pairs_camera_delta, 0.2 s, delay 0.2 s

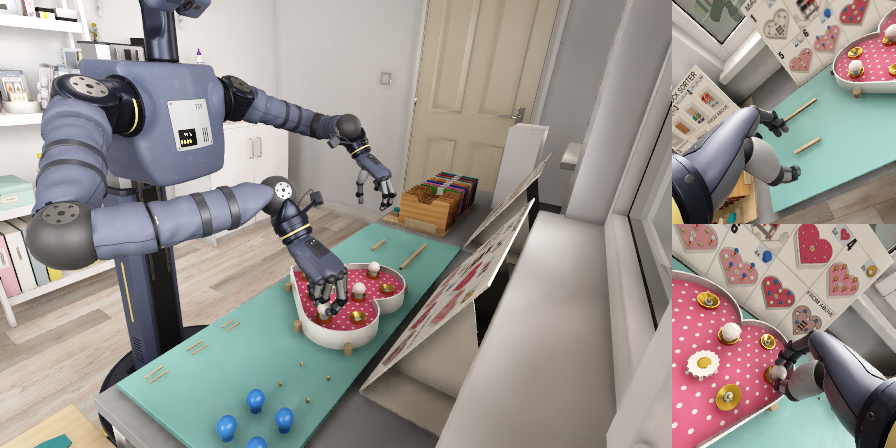R -21 151 704, -5 92 38, 84 25 -48, 16, tips 16 30 125, 24 61 125, 6 61 126, -10 43 56, -22 42 51. L 103 -61 1054, -5 92 39, -84 -25 48, 56, tips 15 -11 124, 24 -82 126, 6 -82 125, -10 -40 66, -22 -39 59. Base. Camera 489, 6 -92 -39

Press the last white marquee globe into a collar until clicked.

R: position x=-2 y=+16 z=+6 rotation rx=-0.1 ry=+0.0 rz=+0.0 grip=-15 thumb thumb_x=+2 thumb_y=+28 thumb_z=-10 index index_x=-3 index_y=-12 index_z=-4 middle middle_x=-1 middle_y=-13 middle_z=-6 ring ring_x=+0 ring_y=+0 ring_z=-1 little little_x=+0 little_y=+0 little_z=+0 | L: position x=+1 y=+1 z=+0 rotation rx=+0.0 ry=+0.0 rz=+0.0 grip=-1 thumb thumb_x=+0 thumb_y=+0 thumb_z=+0 index index_x=+1 index_y=+0 index_z=+0 middle middle_x=+0 middle_y=+1 middle_z=+0 ring ring_x=+0 ring_y=+0 ring_z=+0 little little_x=+1 little_y=+0 little_z=+0 | base forward=+0 left=+0 turn_left=+0.0
